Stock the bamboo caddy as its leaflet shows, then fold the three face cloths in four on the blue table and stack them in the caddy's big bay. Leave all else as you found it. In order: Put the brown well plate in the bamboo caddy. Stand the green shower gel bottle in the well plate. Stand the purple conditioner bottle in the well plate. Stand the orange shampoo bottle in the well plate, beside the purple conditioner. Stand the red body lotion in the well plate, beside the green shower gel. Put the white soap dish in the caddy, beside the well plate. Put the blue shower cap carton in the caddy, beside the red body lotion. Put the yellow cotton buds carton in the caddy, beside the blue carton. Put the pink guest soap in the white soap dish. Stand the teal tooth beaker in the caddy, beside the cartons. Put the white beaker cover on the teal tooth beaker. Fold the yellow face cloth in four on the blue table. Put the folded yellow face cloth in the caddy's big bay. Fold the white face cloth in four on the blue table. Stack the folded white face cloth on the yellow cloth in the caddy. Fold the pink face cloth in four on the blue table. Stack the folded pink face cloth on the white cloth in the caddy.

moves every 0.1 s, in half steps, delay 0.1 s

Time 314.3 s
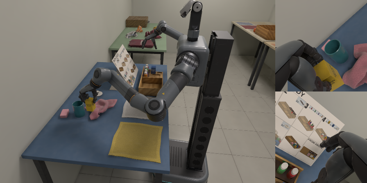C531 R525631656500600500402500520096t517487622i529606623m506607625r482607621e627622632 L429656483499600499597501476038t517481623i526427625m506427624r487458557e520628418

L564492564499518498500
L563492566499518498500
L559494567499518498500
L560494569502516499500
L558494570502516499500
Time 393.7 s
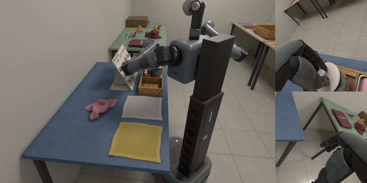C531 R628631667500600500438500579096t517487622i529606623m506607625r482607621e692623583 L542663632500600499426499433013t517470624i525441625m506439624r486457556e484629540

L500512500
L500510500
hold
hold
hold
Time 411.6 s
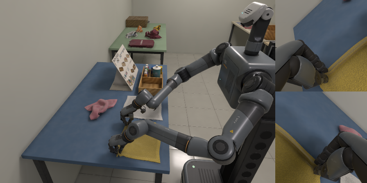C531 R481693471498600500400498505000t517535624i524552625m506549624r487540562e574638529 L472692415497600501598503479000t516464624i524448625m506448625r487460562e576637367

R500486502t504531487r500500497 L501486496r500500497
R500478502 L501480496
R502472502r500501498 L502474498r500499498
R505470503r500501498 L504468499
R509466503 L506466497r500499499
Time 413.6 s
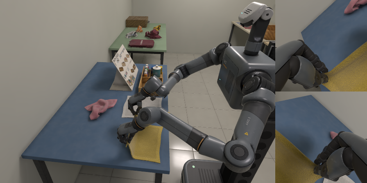C531 R495669468498600499400498505000t517535624i524552625m506549624r486543556e576636538 L487669412497600501598503479000t516464624i524448625m506449625r486457557e586629353

R547488492 L544490487
R547496492502500500500e510508513 L546496486
R549500492e510508513 L548498486e536482472
R549500492 L549500488
R549506492 L546506486
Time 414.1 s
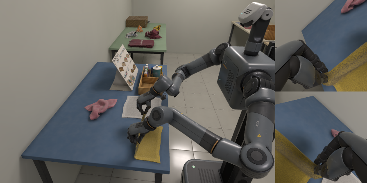C531 R508668465498600500400498505000t517535624i524552625m506549624r486543556e579639541 L499668409497600501598503479000t516464624i524448625m506449625r486457557e595626346

R547510492 L544512487
R545516493 L545518489
R543524493 L541522487
R541528493500502500500 L539528488
R539532494 L535532488
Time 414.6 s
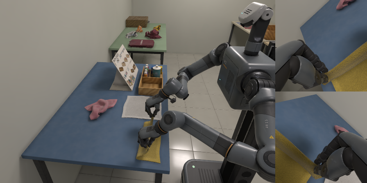C531 R519672463498600500400498505000t517535624i524552625m506549624r486543556e583643542 L510672407497600501598503479000t516464624i524448625m506449625r486457557e604624342

R534534495 L531534491
R528536496 L527534492
R522536497e511506504 L521534493
R518534497 L515534494
R514532500 L511530494
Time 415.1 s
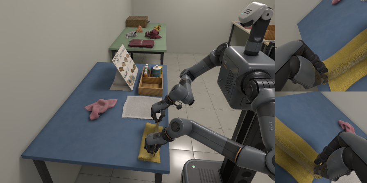C531 R527681461497600500400497506000t517535624i524552625m506549624r486543556e588647542 L517681405497600501598503479000t516464624i524448625m506449625r486457557e611626341

R512528500 L510526496
R508524499 L508522497
R506520499 L505518495
L501510496
R500504502
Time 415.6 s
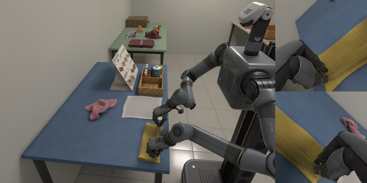C531 R530687460498600500400498506000t517535624i524552625m506549624r486543556e590649542 L520687405497600501598503479000t516464624i524448625m506449625r486457557e614628342

hold
hold
R498492502 L495492497
R495484505 L493482497
R489478506 L489476498
R487474506 L485474496
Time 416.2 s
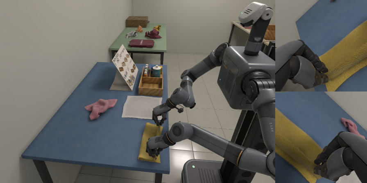C531 R529685461498600500400498506000t517535624i524552625m506549624r486543556e590648543 L519685405497600501598503479000t516464624i524448625m506449625r486457557e614628342

R483472505 L481470497
R479472505 L477468498
R475472508 L473470498
R471474509 L470472501
R469478509e480482501 L468474501
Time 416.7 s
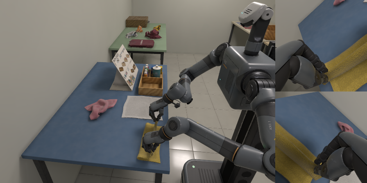C531 R523677461498600499400498506000t517535624i524552625m506549624r486543556e587646542 L513677405497600502598503479000t516464624i524448625m506449625r486457557e609625341

R467482509 L464478502
R463484510 L462484502
R463488510 L462486502
R461496510 L462494502
R461500510 L460500502
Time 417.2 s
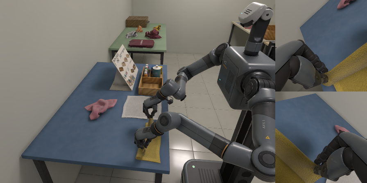C531 R514673463498600500400498506000t517535624i524552625m506549624r486543556e582642541 L504672407498600501598503479000t516464624i524448625m506449625r486457557e601626344

R461506510 L458504505
R461508510 L460506502e468504517
R463512510 L462510502
R469516509 L468514501
R491524506 L489522498
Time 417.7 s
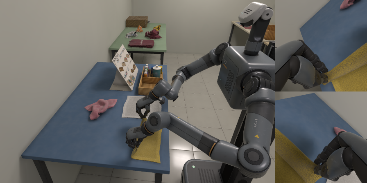C531 R504675465498600500400498506000t517535624i524552625m506549624r486543556e579640539 L494675409498600501598503479000t516464624i524448625m506449625r486457557e593628349

R512526500 L511526494
R526526498 L525524492
R532524497 L531522489
R534524497 L533522489
R532522499e512508510 L531522491
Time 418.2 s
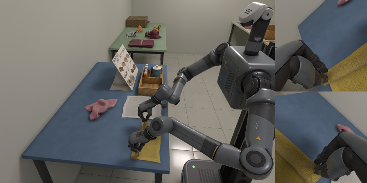C531 R509681464497600500400497506000t517535624i524552625m506549624r486543556e582643539 L499681408497600501598503479000t516464624i524448625m506449625r486457557e596631349

R528522500 L527522492
R522524500 L523522492
R518524499 L519522491
R516522499 L513520494
R512518502 L509516494
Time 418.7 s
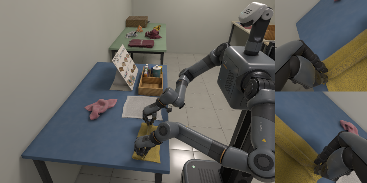C531 R515687463497600500400497506000t517535624i524552625m506549624r486543556e585646541 L505687407497600501598503479000t516464624i524448625m506449625r486457557e602632347

R509514503 L507514495
R505510503
hold
L499500496
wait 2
R503504504t502519492i499492496m500497496r500499502 L501502496t503480492i499507497m500504496r500501502
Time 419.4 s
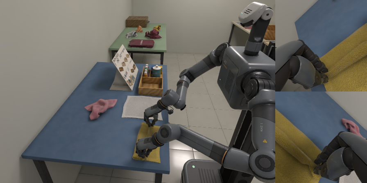C531 R517689463498600500400498506000t517535624i524552625m506549624r486543556e587647541 L507689406497600501598503479000t516464624i524448625m506449625r486457557e604633347

R507508503502500498500t500498498i501510500m500514500r500499505 L505506495498500498500t501502498i501489500m500487499r500503506
R509510503t500482500i502521500m500525501r500500507 L507506495t501517499i502479500m500477500r500501507
R508508501499500496500t500478500i502520499m500521500r500500507 L507506495500500498500t501521500i502477499r500501506
R508506497m500516500r500499505 L508504499500500498500i502482498m500485500r500501505
R508504497500500498500t500493500i501507499m500506500r500498504 L508504499500500498500t500507500i501493499m500494500r500501503
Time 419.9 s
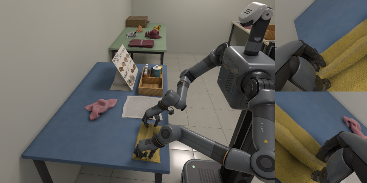C531 R519691463500600500400500506037t517520624i526572625m506573624r487542564e587647541 L508690405499600501598501479037t517480624i526426625m506427625r487459564e605632346

R510502498t500499500r500499502 L510502498500500498500
R510500498500500498500 L510500498499500496500
R508500499 L508500501
R508500499500500498500 L508500501500500498500i500501500
R508500499501500496500 L508500499500500498500
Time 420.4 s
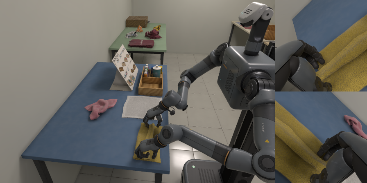C531 R521691462501600500400501506044t517516623i526577624m506577625r487540567e588648541 L511691405501600500598499479045t517484624i526422624m506423624r487460566e606632346

R508500499 L508498497500500498500
R508500499500500498500 L508500499500500498500
R508500499 L508500499500500498500
R508500499500500498500 L510500498500500498500
R508500499 L510500498500500498500
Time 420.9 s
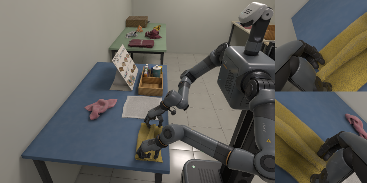C531 R523691462503600500400503506044t517516623i526577624m506577625r487540567e589648541 L513691405503600500598497479044t517484624i526423624m506423624r487460566e606631345

R510498496500500498500 L508500499499500496500
R508498499499500496500 L508500499
R504500499
hold
hold
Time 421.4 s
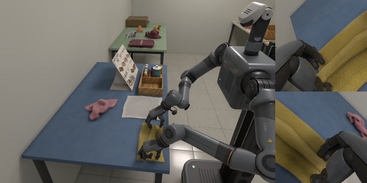C531 R525691462506600499400506506044t517516623i526577624m506577625r487540567e589649541 L515691404505600500598495479044t517484624i526423624m506423624r487460566e607630344

hold
R506500499 L506500499
R514500498 L512500498
R516500497 L516500497
R516500497 L518500497500500498500
R516500497 L516500497
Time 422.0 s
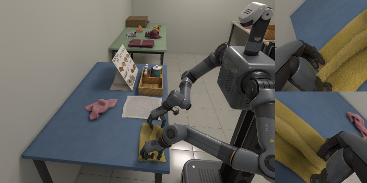C531 R527691461505600499400505506044t517516623i526577624m506577625r487540567e590649541 L517691404505600500598495479044t517484624i526423624m506423624r487460566e609629343

R516500497500500498500 L514500498
R514498498e499498504 L516500497
R514498498 L516500497e507486493
R516500497 L516500497500500498500e505486493
R516500497 L515500495
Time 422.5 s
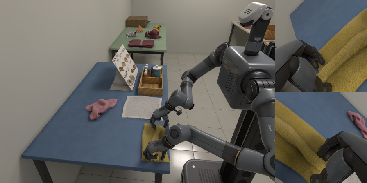C531 R531691460506600499400506506044t517516623i526577624m506577625r487540567e591650542 L521691403505600499598495479044t517484624i526423624m506423624r487460566e612627342

R514500498 L515500495
R514500498500500498500 L514498498
L508500499
L502500500
R500500500
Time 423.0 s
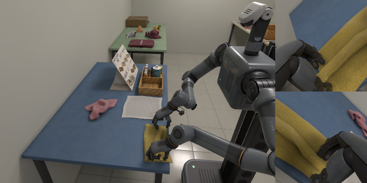C531 R535691460507600499400507506044t517516623i526577624m506577625r487540567e592651542 L525691403506600499598494479044t517484624i526423624m506423624r487460566e614625341

hold
hold
R500490500t500502500i500499500m500498500 L500492500t500498500i500501500m500501500
R498480500t500506500i500495500m500495500 L498484500t500495500i500504500m500505500
R492474501500498500500m500495500 L496478501i500504500
R486476502502498498500i500496500m500496500 L492476503500500498500t500496500i500504500m500505500
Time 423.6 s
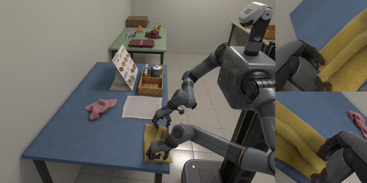C531 R534689460507600499400507506040t517518623i526575624m506575625r487540567e592650542 L524689402506600499598494479041t517482624i526424624m506424624r487460566e614624340

R476482504502498498500t500502500i500499500m500498499 L483480507499498496500i500501500m500501500
R466488503499496496500t500508499i500497500m500496499r500500498 L473486508499496496500t500490499i500504500m500504499r500500498
R459492507499496496500t499500500i500500501m500499500r500500499 L465492512499496496500t500499500i500500501m500501500r500500501
R455496507499496496500t500505499i500497499m500497499r500500499 L464496514499496496500t500494499i500504500m500504500r500500499
R457502507499498496500t500497501i500500499m500502501r500500501 L464502514499498496500t500503501i500501500m500499501r500500501
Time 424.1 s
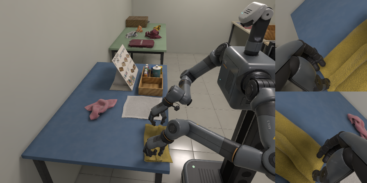C531 R527684461510600500401510503028t517526623i526571625m506569624r487540566e588648541 L519685404509600499598491482027t517474623i526429625m506430624r487460566e608625342

R458506505i500501500 L468508513499500496500t500503500i500500499
R462510504500500498500i500501501m500502501e483486493 L471512511499500496500i500499500m500498500
R466514505499500496500t500499500 L477518508
R476520504 L486520504498500498500
R488524502500500498500 L496522503
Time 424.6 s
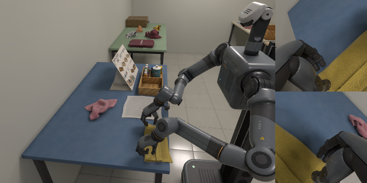C531 R516687463513599500401513502031t517523624i526571625m506571625r487540566e583644539 L511687407513599499598487483031t517477623i526430625m506429625r487460567e599630347

R496522501 L500518500
R500520500 L502516500
R500516500 L500514500
R500512500 L500510500
L500506500
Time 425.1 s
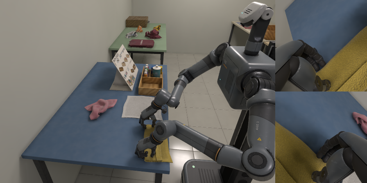C531 R514692463514599500401514502031t517523624i526570625m506570625r487540566e584645537 L510692407514599498598486483031t517477623i526430625m506429624r487460567e598632348

Ri500501500m500501500
Li500499500
Ri500502500
R502504500t500503500i500498500m500498500 Lt500497500i500502500m500503500
R504504499500500502500t500505500i500496500m500496500 L502502500502500502500t500496500i500504500m500505500
R506504501t500505500 L506502499t500496500
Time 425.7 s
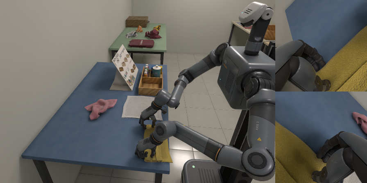C531 R515693463514599499401514502028t517524624i526569624m506569624r487540566e584645537 L510693407513599498598487483029t517476623i526431624m506431624r487460567e599632349

R508502501500500502500t500505500i500496500m500496500 L508502499500500502500t500496500i500504500m500505500
R508502501t500504500i500496500m500496500 L506502499t500497500i500504500m500505500
R506502501t500505500i500496500m500496500 L506502499t500497500i500504500m500505500
R506502501t500505500i500496500m500496501 L506502499t500497500i500505500m500505500
R506502501t500505500i500495500m500496501 L506502497t500497500i500505500m500505500
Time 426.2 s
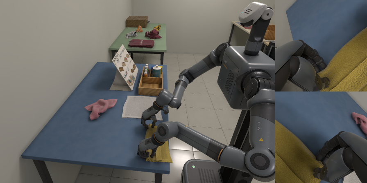C531 R516693463512599500401512502015t517531624i525563625m506563624r487540566e585646538 L512693407512599498598488483017t517471623i525437625m506438625r487460567e600632348

R506502501t500505500i500495500m500495500 L506502497t500497501i500505500m500505500
R506502501t500505500i500495500m500494500 L506502499t500497501i499505500m500506500
R504502501t500506500i499494500m500494500 L506502499t500496500i499506500m500506499
Rt500507499i499494499m500494499 Lt500494500i499507500m500507499
R502504502t500506499i499492499m500492499 Lt500493499i499508499m500507499
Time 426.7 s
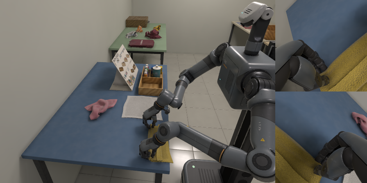C531 R518692463512599499401512502005t517536625i524557626m506557626r487540566e586646539 L513692407512599499598488483007t517468624i524443626m506445626r487460567e602632347

Rt500503499i499492499m500492499 Lt500498499i499509498m500507499
Rt501509497i500495498m500495497 Lt500495499i500506499m500503499
Rt502522493i499490496m500491494r500500498 Lt501485496i499509497m500507496r500500499
Rt504533488i499486494m500487492r500500497 L502504498t502474491i499513494m500511493r500500497
Rt504534486i499483493m500485492 Lt503468487i499517493m500514492
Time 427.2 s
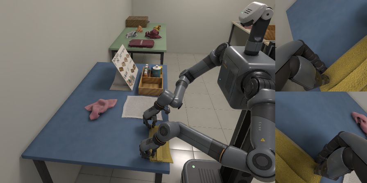C531 R518693463512599499401512502002t516536625i524555625m506554625r487540565e586647539 L513692407512599499598488482002t517467624i524447626m506448625r487460566e602632347

Rr500500497 Lr500500497
Rr500500497 Lr500500497
Rr500500497 Lm500514492r500500497
R498502502r500500497 L500502498r500500497
R498496502 L500496498r500500497
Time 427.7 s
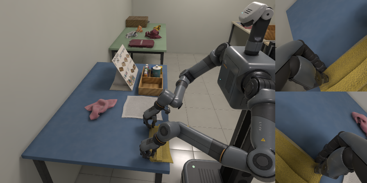C531 R518692463512599499401512502001t516537625i524556626m506554625r487540561e586647539 L513692407512599499598488482001t517465624i524448625m506448625r487460561e602632347

R498488502r500501497 L498488498
R498482502 L498482498t503470487r500499498
R498476500 L498476500
R498472502r500501499 L498472500r500499499
R498468500 L498468498r500499499
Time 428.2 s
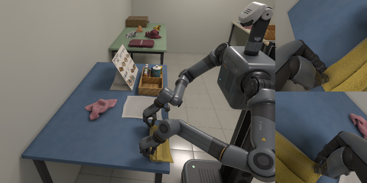C531 R518688463512599500401512502001t516537625i524556626m506554625r487541557e585646539 L513688407512599499598488483000t517465624i524448625m506448625r487459558e601630346

R498464500500500502500r500501499 L498464498500500502500r500499499
R498462500e489486506 L496462501r500499499
R498462502501500504500 L496462501500500502500
R500464502 L496462499501500504500
R500468502500500502500 L496468499501500504500
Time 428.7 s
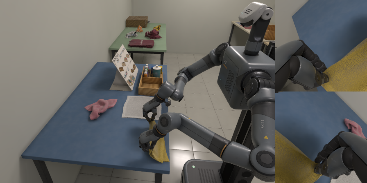C531 R517678463510600500401510502001t516537625i524556626m506554625r486543556e583643540 L512678407510600499598490483000t517465624i524448625m506448625r486458556e600626345

R500476502500500502500 L496476501
L498488500
hold
R500500500
hold
hold
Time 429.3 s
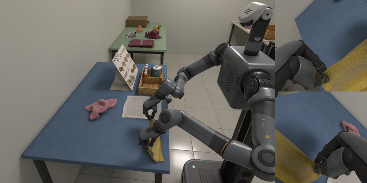C531 R517674463509600500400509502001t516537625i524556626m506554625r486543556e582642540 L511674407508600499598492483000t517465624i524448625m506448625r486458556e600625344

R492504503 L492504501
R485508505 L484508503
R479510505500500498500 L478512503500500498500
R475514506 L476512504
R473518506500500498500 L475516506500500498500
